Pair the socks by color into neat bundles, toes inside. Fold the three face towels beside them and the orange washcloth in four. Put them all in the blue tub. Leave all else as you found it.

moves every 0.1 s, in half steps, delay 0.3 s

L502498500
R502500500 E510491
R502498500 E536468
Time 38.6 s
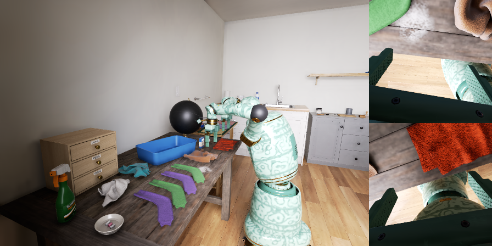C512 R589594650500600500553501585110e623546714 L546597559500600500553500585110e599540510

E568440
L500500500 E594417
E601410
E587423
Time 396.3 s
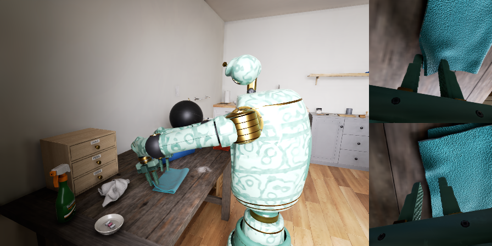C512 R473630536507599492598491480026e539569557 L462631493527596494592473472026e477559433

R496450502506488508500 L490456502501490515500
R496450502505488506500 L492458502501490515500
R499454503504484505505 L496464500500484513504e491466486
R504460505501474502500 L499470503500476509500
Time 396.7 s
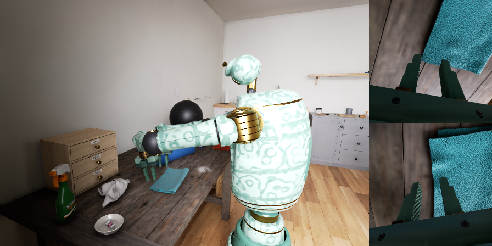C512 R472621537502600498599498489029e540566561 L459623494515599497596484479029e475553429

R514466511499466498504 L503472507500470504503
R522466518499464498500 L507474510499468503500
R532468525500464500504 L510476513497466504504
R540470532500464500500 L513476518497466504500
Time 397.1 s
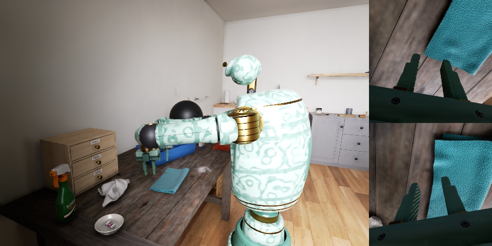C512 R473612539500600500600500507038e540562564 L458616495508600499600492495036e474547427

R547470538499464498504 L517478521500468504503
R554470543498464496500 L519478522500468504500
R561472549499464498504 L523480525499468503503
R565474553499466498500e559498554 L525484528497468504500
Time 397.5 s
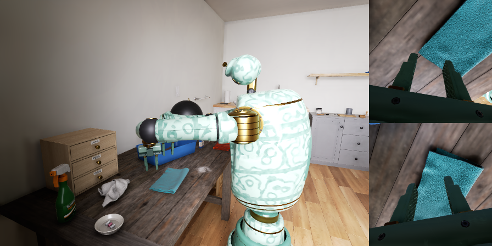C512 R481606545499600500594501534046e547561574 L461611498505600500598495521043e473543429

R572476559499466498504e565498553 L527486529498468505504
R576478561499464498500e571494552 L529488528500468504500
R562484546498472496500e558494539 L524490522499476503500
R531492523 L511496510
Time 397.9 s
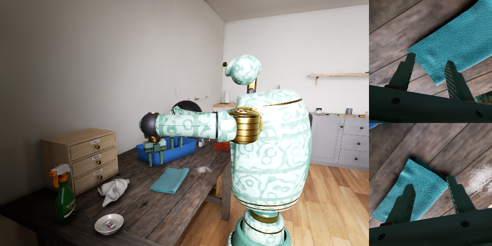C512 R495600557499600500581501558054e560560586 L466608504501600500590499545050e474538435

R507498506501498497500 L501500502500498500500
L499500498
hold
R510498506498496501500 L509498509500494500500
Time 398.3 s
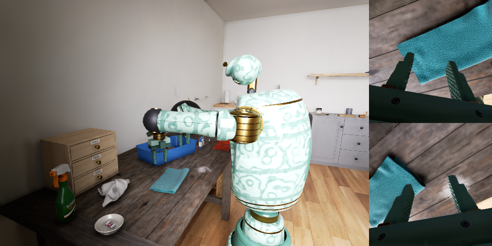C512 R503598563500600500573500568054e568559591 L469607507500600499584500554050e475536438

R522494518496490502500 L520502524498486501500
R531492527496484502500 L527506534498480501503
R532492529496482502500 L529508537498476501500
R529492524496484502500 L531510536498476501500
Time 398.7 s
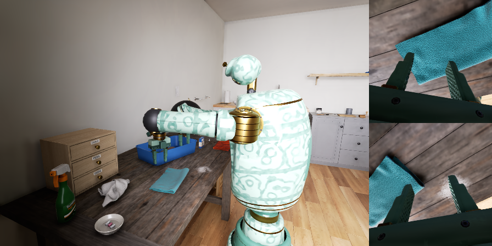C512 R505597565499600499571501571054e570559593 L470607510500600499581501558050e476536440

R528494522495484503500 L530510535498478501500
R526494523495484504500 L528512535498478501503
R526496521497484504500 L529514537498478501500
R524498517496484502500 L531516536498478501500
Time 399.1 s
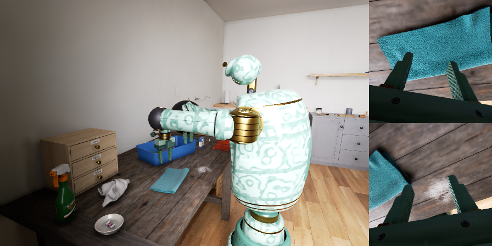C512 R512596570497600496561505579054e579559596 L477609518499600497570502572053e480536450

R520500515496484502500e526510503 L530518535497478504500
R518498514497486504500e523510502 L530520535497478504500
R519498513497486504500 L530522535499478503500
R517500512497486504500 L530526535498478501500
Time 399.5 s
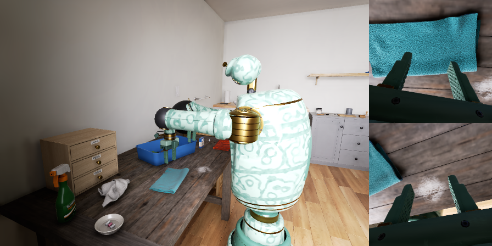C512 R517595575495600493550508586054e586560598 L483613526498600495557505582056e485538459

R516500510496488502500 L529528533496478502500
R515500508496488502500 L529532533497478504500
R513498509495486504500 L530534535499478503500
R509498505497488504500 L524526526499484503500
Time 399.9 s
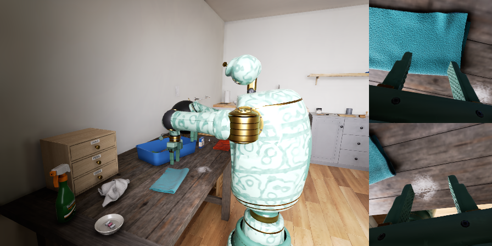C512 R520595577494599491541511591054e591561598 L489619534498600493542507591056e493542469

L512512512499492503500
R502500499
hold
hold
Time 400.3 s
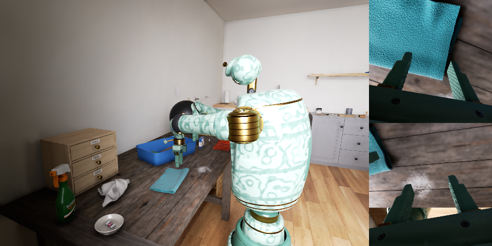C512 R522595579492599488533514593054e594561599 L493624539497600491530509595056e501547476

L501514502
L500532504
L501538506
L502536508
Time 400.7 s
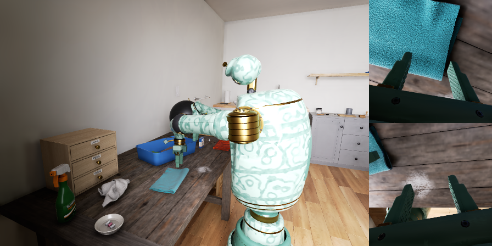C512 R522595579493599488534514593054e594561599 L493626539497600491530509595056e501548476

L500528504
L500520500
L500516500502500499500
L500514500
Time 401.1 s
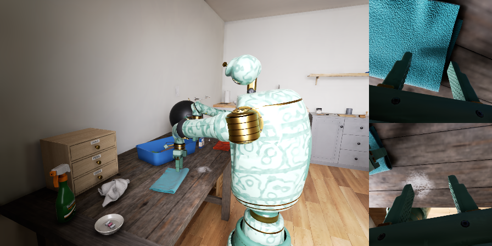C512 R522595579493599488534514593054e594562599 L493633541497600491530509595056e506555478

L502508499500500500500
L502508499
hold
hold
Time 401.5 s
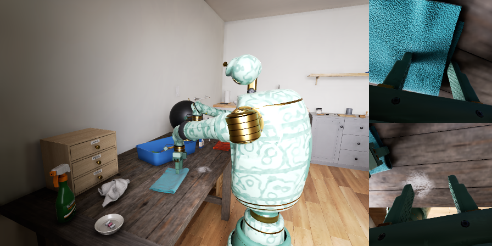C512 R522595578492599488534513593054e594561599 L493635541497600492530509595056e507556478

L502508499500500500496
hold
L501508497498500501496
hold
L501508497499500498497
